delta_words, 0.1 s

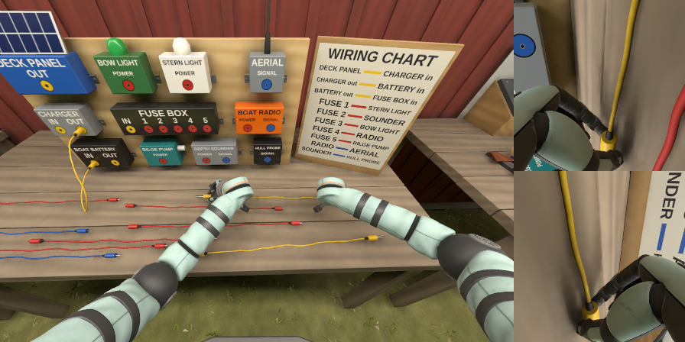R 342 552 431, 70 71 -8, 11 0 99, 8, tips 12 25 105, 13 55 106, 5 36 62. L -175 551 435, -71 70 -6, 8 -1 -100, 10, tips 12 -23 104, 13 -55 105, 5 -37 62. Base. Head 0 36. Camera 563, 0 70 72, 100 0 0

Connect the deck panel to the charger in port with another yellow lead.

R up 1 tipaway 0 close 8t501506500i501494500m500500499 L right 1 up 1 close 6t500496500i500505500m500500500 E499499
